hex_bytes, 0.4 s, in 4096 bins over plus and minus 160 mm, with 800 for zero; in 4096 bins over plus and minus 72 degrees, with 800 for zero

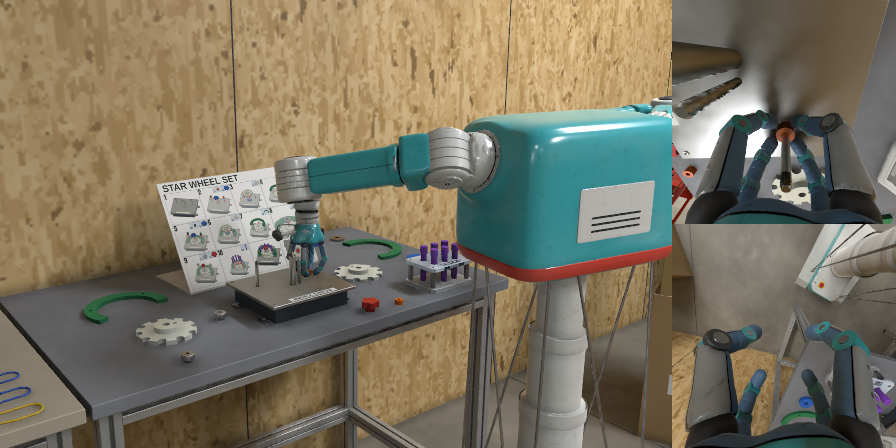R 577 450 1871, 0 100 0, -99 0 -15, 66, tips 0 -40 123, 39 0 123, 0 39 123, -39 0 123. L -74 582 1750, 0 100 -1, -99 0 17, 25, tips 0 19 122, 19 0 122, 0 -19 122, -19 0 122. Base. Camera 1494, 0 25 97, 100 0 0

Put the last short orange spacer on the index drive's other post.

80080080080080080079E8008008008008008008008008008008008007FE7E75057FE7FF81DC8480080F80C81780080D8008008007F980080D800800800
